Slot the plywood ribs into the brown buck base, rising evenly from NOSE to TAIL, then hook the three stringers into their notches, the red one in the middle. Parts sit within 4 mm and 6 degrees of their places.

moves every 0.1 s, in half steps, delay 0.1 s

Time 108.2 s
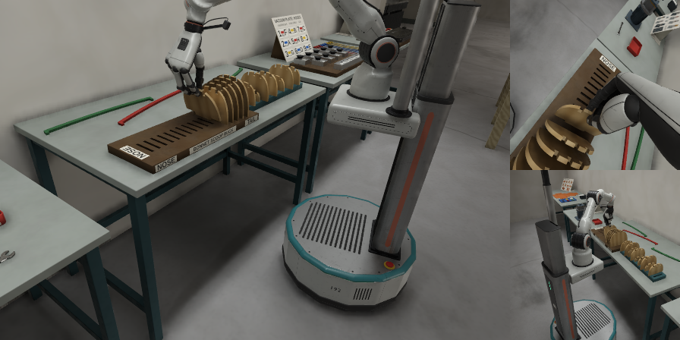C530 R453603558515593533446536424002t521553677i534576679m508577678r486560579l469559572e556505581

hold
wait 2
R502496504
R504496506502500500500
hold
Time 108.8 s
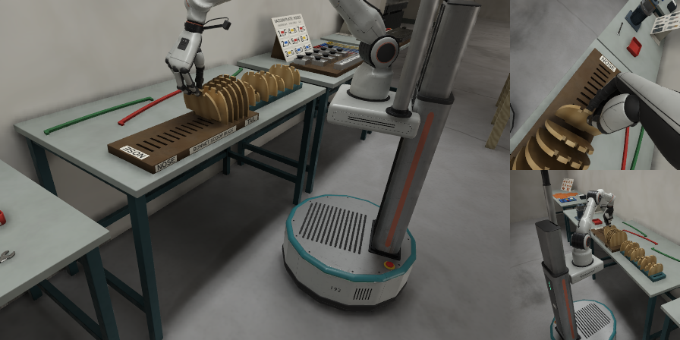C530 R452603558515593533446536424002t521553677i534576679m508577678r486560579l469559572e556505582

hold
hold
R502500500
R504504502500502500500
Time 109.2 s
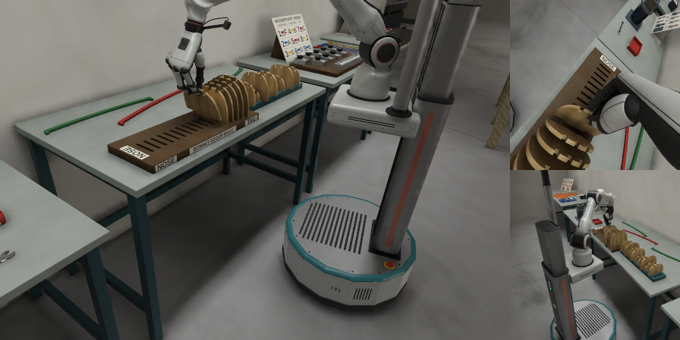C530 R453603558515593534446536424002t521553677i534576679m508577678r486560579l469559572e556505581

R506506502
R508506502502502500500
R506506502
R504506502
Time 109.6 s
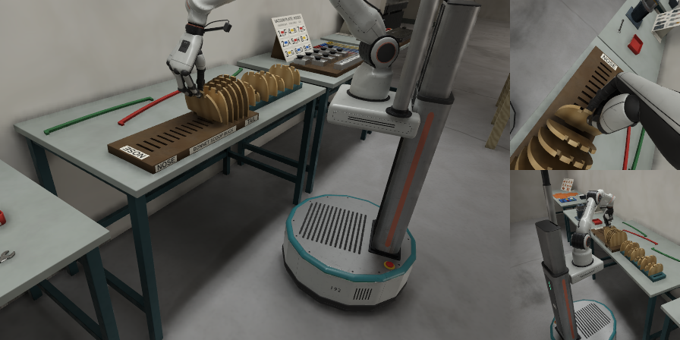C530 R454605559516593534445537425002t521553677i534576679m508577678r486560579l469559572e556505581

R502504502
R502504500
R502504500
R502504502
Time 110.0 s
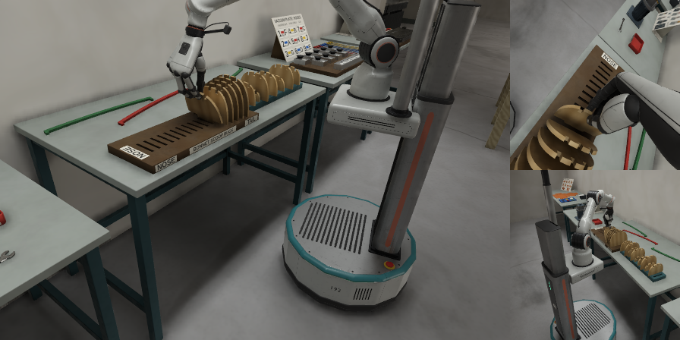C530 R453606559516593534445537425002t520553677i534576679m508577678r486560579l469559572e556505581

R504496502t504516494r500501500
R504496502
hold
hold
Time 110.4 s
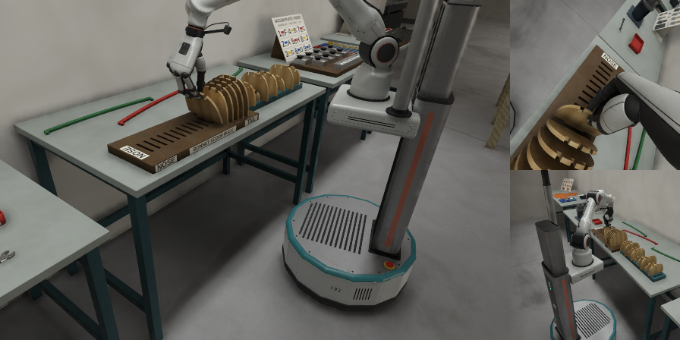C530 R453606559516593534445537425002t521553676i534576679m508577678r486561580l469559572e556505581

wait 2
R504496502498500502500
R504494502496500504500
R504492504494500506500
R506494506490500509500
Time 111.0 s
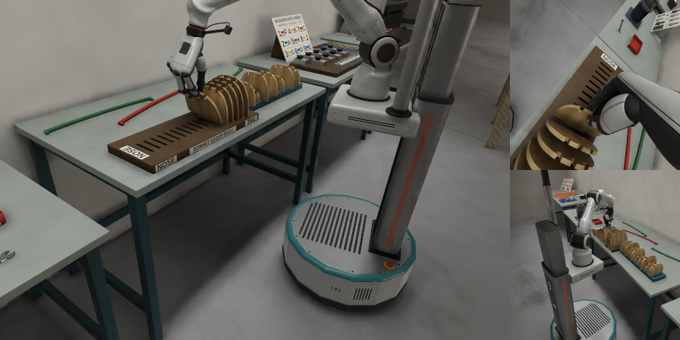C530 R454606559514594532445534424002t521553676i534576679m508577678r486561580l469559572e557503582

R510496507486500509500
R513496509488500507500
R513496509490500507500
R513496509490500505500
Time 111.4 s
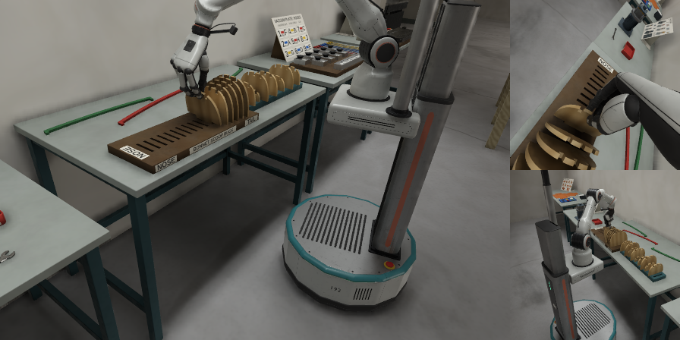C530 R455606560509596525443526422002t521553676i534576679m508577678r486561580l469559572e561500584

R513494511492500504500
R513496511492500504500
R511496511492500504500
R509498512490502503500
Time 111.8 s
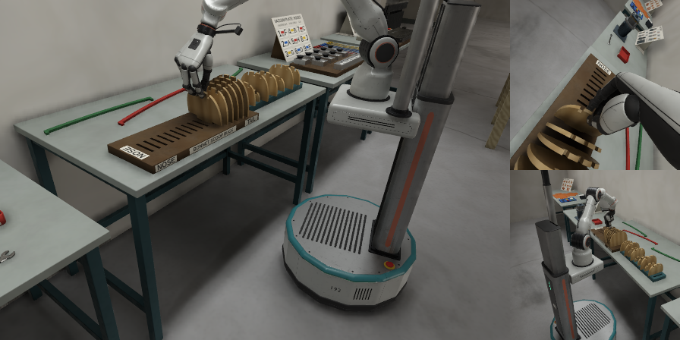C530 R457605561505598519442519421002t521553676i534576679m508577678r486561580l469559572e564497587

R511498511490500503500
R511498511490500503500
R509500514492500500500
R505502514492500498500
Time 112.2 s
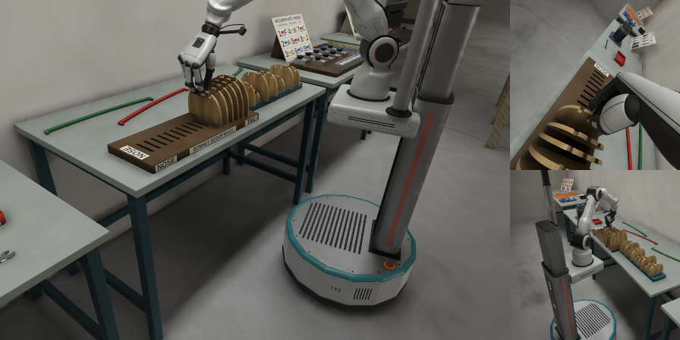C530 R458605564502599512441511420002t521553676i534576679m508577678r486561580l469559572e566495590

R503504514492500498500
R503502514492500498500
R503502512492500500500
R503502512494500500500
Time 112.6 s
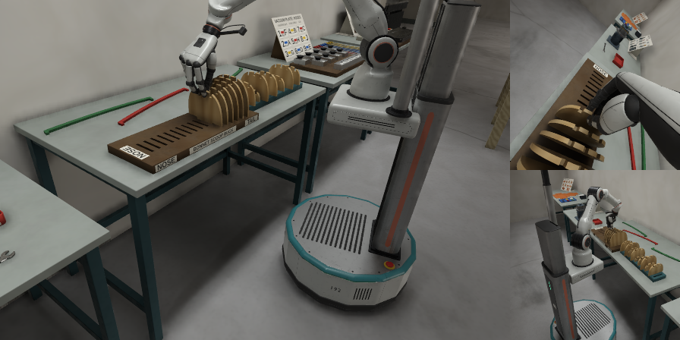C530 R458606566503600506442507419002t521553676i534576679m508577678r486561580l469559572e565496592

R505502514494500500500
R505502512
R505504510496500500500
R504502506498500500500
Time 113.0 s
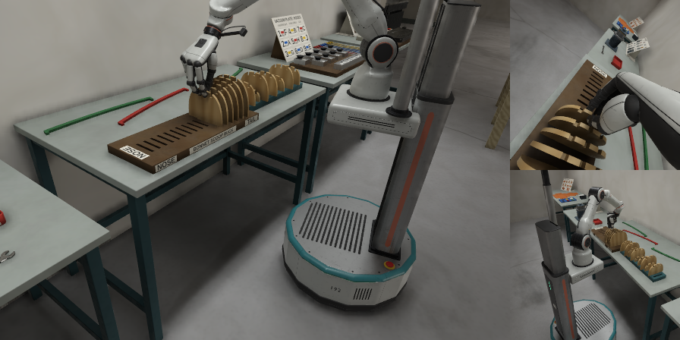C530 R458607568502600502442503419002t521553676i534576679m508576678r486561580l469559572e565496594

hold
hold
R502498502
hold
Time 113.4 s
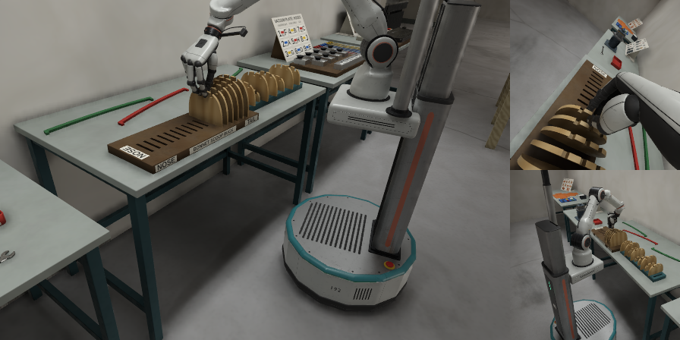C530 R458607569502600501442502419002t521553676i534576679m508576678r486561580l469559572e565496594

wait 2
Rt504515496m500494497
Rt502507498i499496498m500497498
Rt500500499i500501500m499500500
Rt500499500m500501500
Rt500499500i500502500m500502500
Rt500499500i500502500m500503500
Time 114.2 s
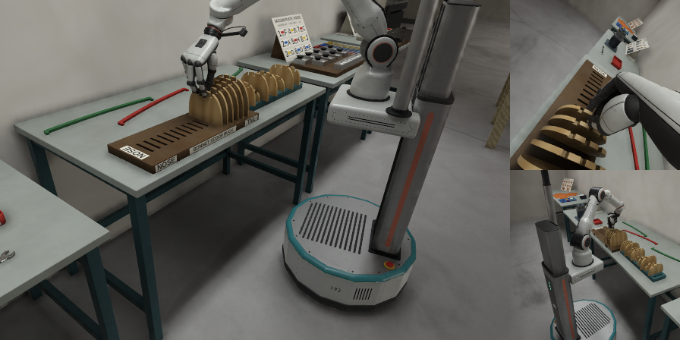C530 R458608569502600501442502419005t520550676i534577679m508577678r486561580l469559572e565496594

Rt500497500i500504500m500504500
Rt501497500
Rr501500500l499500500
hold
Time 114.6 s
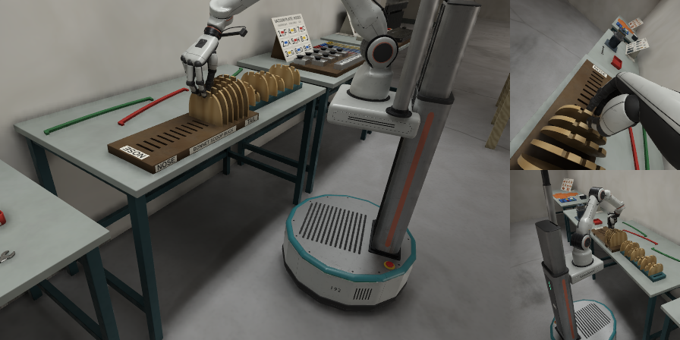C530 R458608569502600502442503419012t520548677i534580679m508581678r486561580l469559572e565496594

hold
Rr499500500l501500500
R502496498
R502492498
R502484500
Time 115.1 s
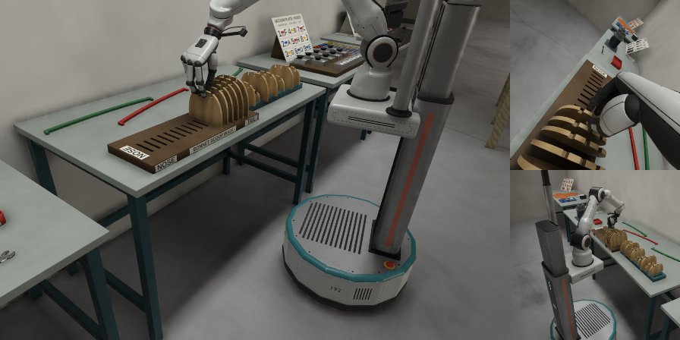C530 R458607568502600501442502419013t521547677i534581679m508582678r486560580l468559572e565496594

R504472504t500497500i500506500m500504500r500500504l501498505
R506458508i500506499m500505500r500498505l501498504
R515454521t500498500r500497510l501497508
R528458539t500501500i500501500l500499505
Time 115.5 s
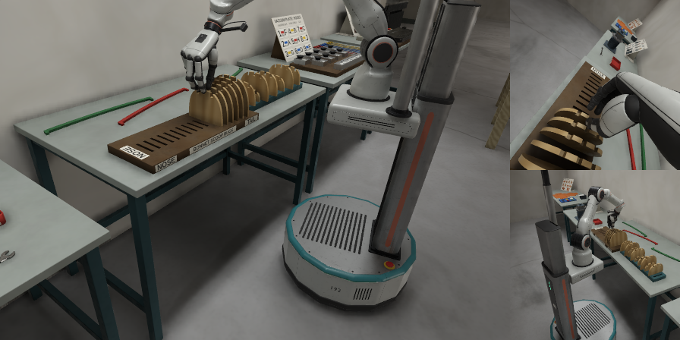C530 R459602569502600501442502419019t521545677i534585678m508585678r486560583l469557575e567494594

R539464558r500500505l501499503
R548468575500498502500m501500500r500500503l501500502
R553476583r500500503l501500502
R555482585l500500502
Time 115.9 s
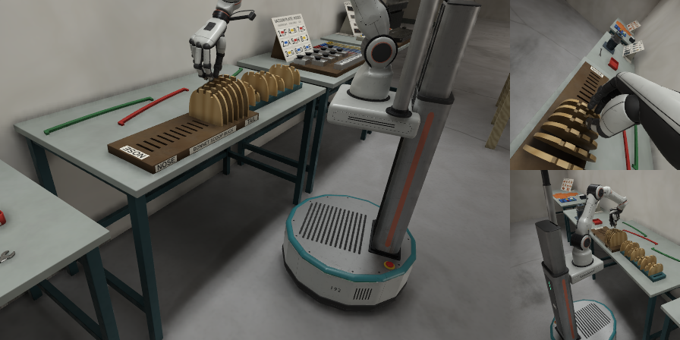C530 R466594581500600502442502418019t521546677i534587678m509587678r486558591l470556581e575489598

R557488589r500500502l500500503
R559492589500498498500
R559496587
R557502587
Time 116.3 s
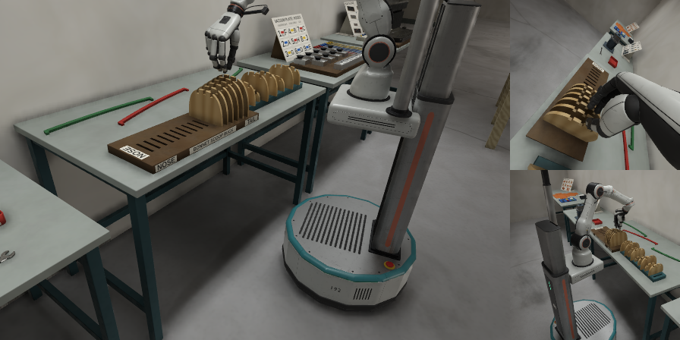C530 R477591600499600501443500418019t521546677i534586678m509587678r486558594l469556584e584485603

R555506587500500498500
R557510589
R557512587
R557514587502498500500
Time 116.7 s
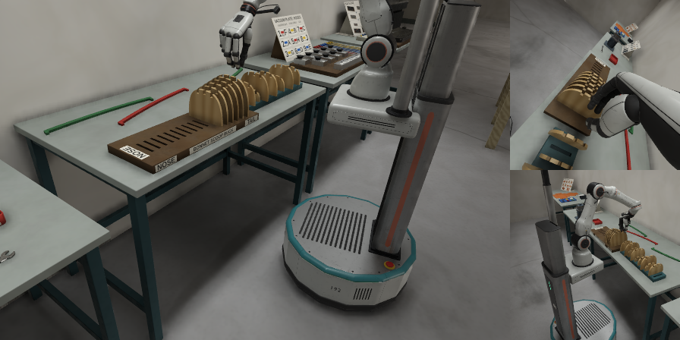C530 R491592622499600500443500418019t521546677i534586678m509587678r486558594l469556584e589484609

R555516585
R552516579
R544520570
R535524554
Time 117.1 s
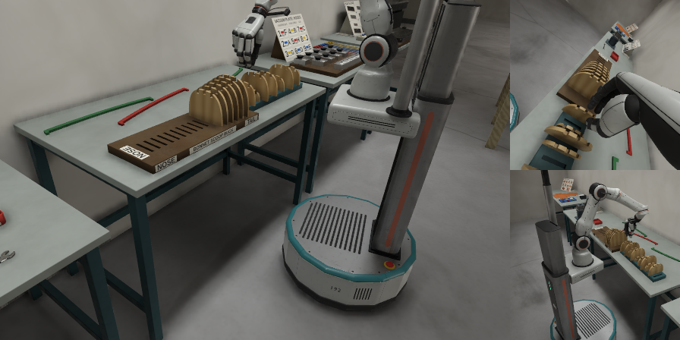C530 R502596640498600500444499417019t521546677i534586678m509587678r486558594l469556584e591485615

R524528535
R513526515
R504520506
R502510502500498500500
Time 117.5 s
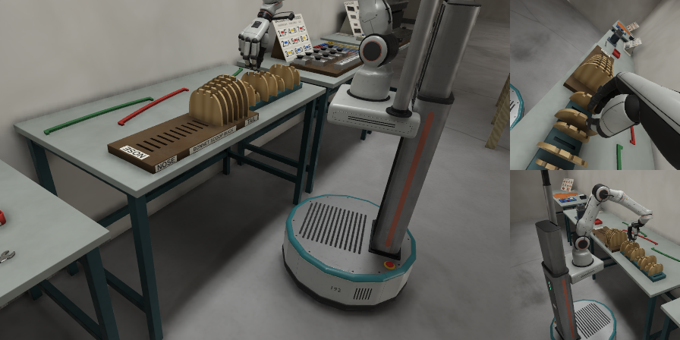C530 R506602647499600501444500417019t521546677i534586678m509587678r486558594l469556584e589487619

hold
hold
hold
hold
hold
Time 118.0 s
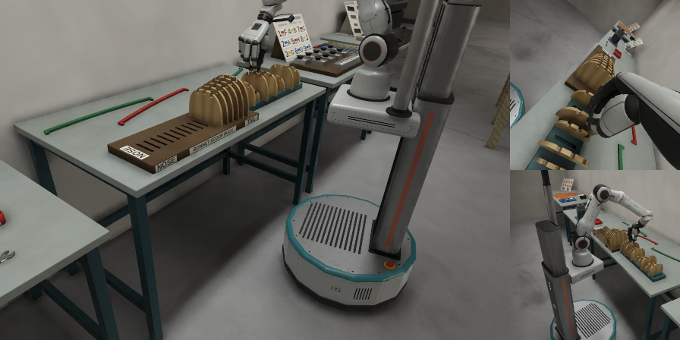C530 R506603647499600500444500417019t521546677i534586678m509587678r486558594l469556584e589487619

hold
R502500496
hold
hold
R500500500
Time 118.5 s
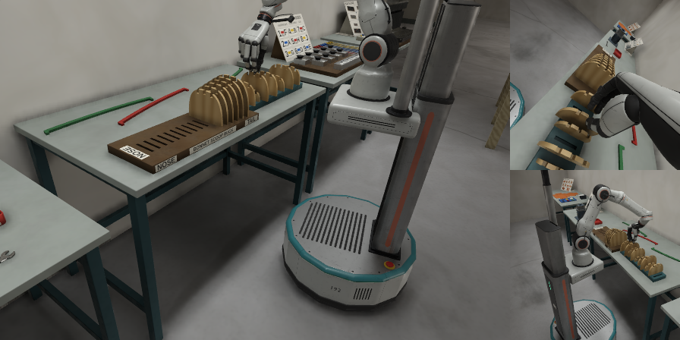C530 R506603647499600501444500417019t521546677i534586678m509587678r486558594l469556584e589487619

R498512502500502500500
R498524502500502498500t500503500i500496499m500497500
R500526500t500505500i500494499m500495500
R500522500i500494500
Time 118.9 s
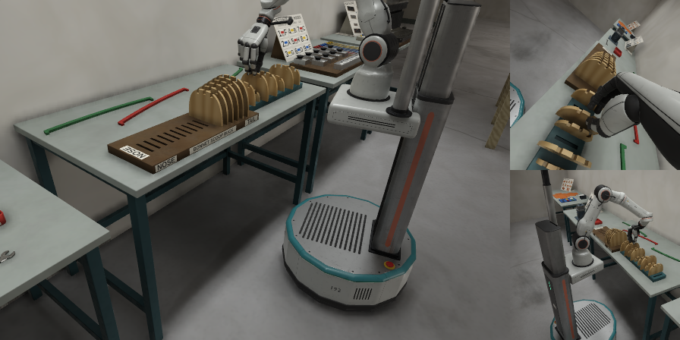C530 R505607647500600500444500417014t521548677i534583678m509584678r486558594l469556584e587488621

R502510500t500505500i500496500m500495500
Rt500504500i500496500m500495500
Rt500504500i500495500m500495500
Rt500499500i499500500m500495500
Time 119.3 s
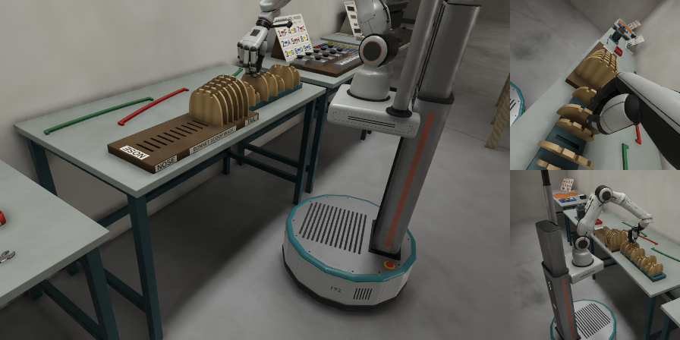C530 R505609647500600500444500417006t521552677i534579678m509579678r486558594l469556584e586489621

Rt501506498i499498499m499498499r500500499
R502500498t501512496i498496498m499497497r500500496l501500497
R502498498t502518494i499494497m499495496l501501496
R502484500t502515495r500500496
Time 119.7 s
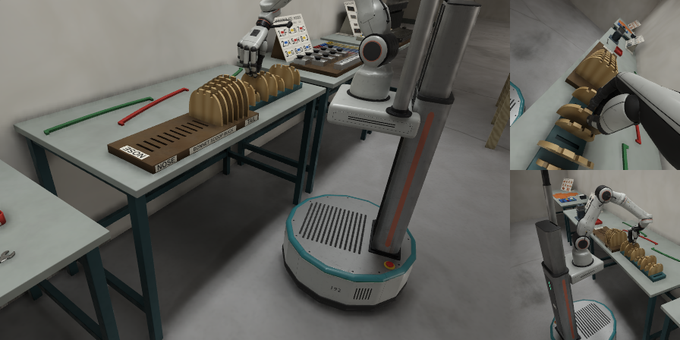C530 R505609647500600500444500417003t521554676i533578678m509578677r486558591l470556582e586489621

R502468500i499493497r500500496l501501496
R502454500r500500496
R502442500r499501496l500501497
R502426498r499501496l500501497
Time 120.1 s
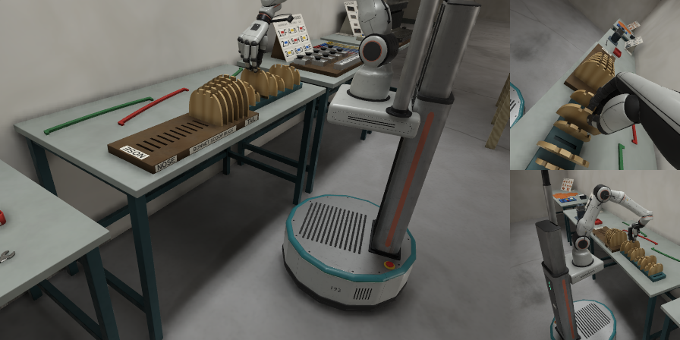C530 R505602647500600501444500417003t521554676i534578677m509578677r486557587l470557578e588487619

R500416494
R491414482r500501496l500501497
R482422469
R469430450500502498500r500501497l500501497
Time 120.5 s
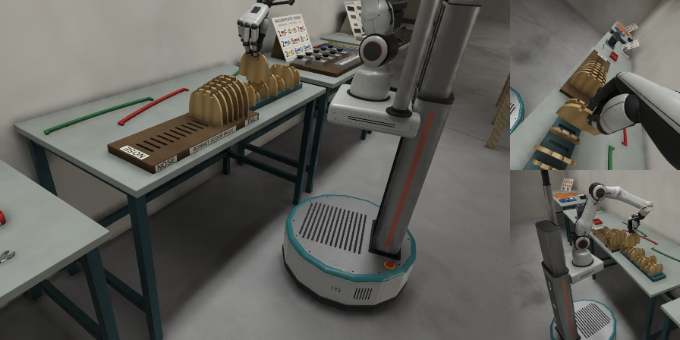C530 R504584644499600501444500417003t521554676i534578677m509578677r486559582l469559575e594484614

R460438432r500502498
R452444423502500500500
R452450421
R449452419500500500500
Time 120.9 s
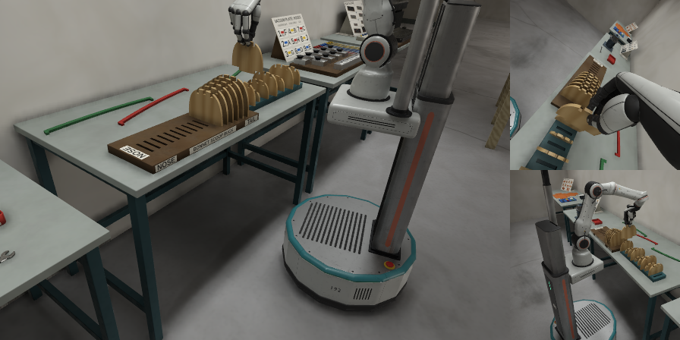C530 R494571629500600502443502418003t521554676i534578677m509578677r486560580l469559572e595482608

R452456421500500500500
R451458417
R449464415500500502500
R447476415
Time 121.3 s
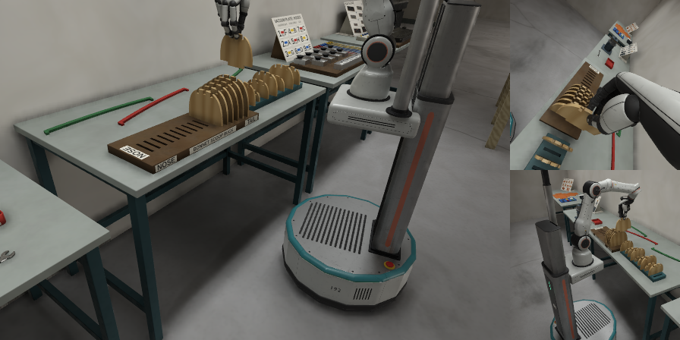C530 R483562611501600503443503418003t521554676i534578677m509578677r486560580l469559572e593482603

R447486413500500500500
R447498411
R445506411500500502500
R445508413502500502500
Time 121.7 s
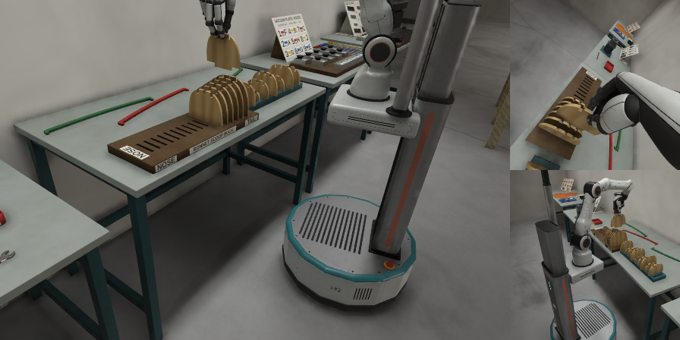C530 R469560588503600505443505418003t521554676i534578677m509578677r486560580l469559572e584485598

R447510415
R449518415
R454528420500500502500
R460544434
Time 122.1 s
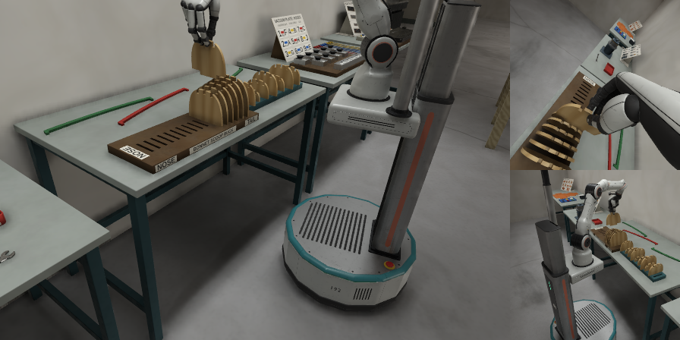C530 R459564571503600506444507418003t521554676i534578677m509578677r486560580l469559572e576489595

R467562448
R478578465
R487588477500500504500
R491586484502500502500
